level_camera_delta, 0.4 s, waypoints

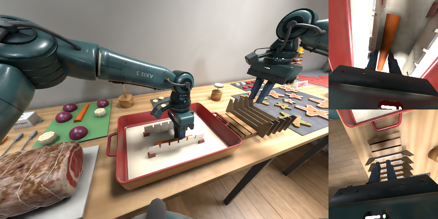R 332 189 350, -1 100 1, -31 -1 95, 18. L 56 319 278, 5 99 -14, -30 14 94, 28. Base. Head -3 34. Camera 340, 0 56 83, 100 0 0

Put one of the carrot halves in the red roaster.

R500500501500500500500 L500503501500500500490 B500500500
